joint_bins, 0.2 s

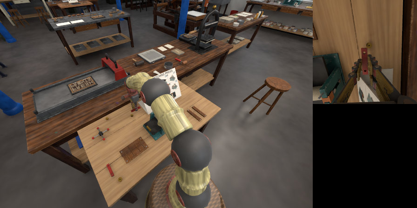R joints 1 21 48 56 0 54 83, 708 -8 111, 2 0 -100, 100 10 2, 17. Torso joints 276. Base. Head -29 48. Camera 49 154 906, 58 -32 -75, -48 -88 0

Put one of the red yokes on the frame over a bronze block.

135 102 136 150 128 124 118 1 128 128 128 128 128 128
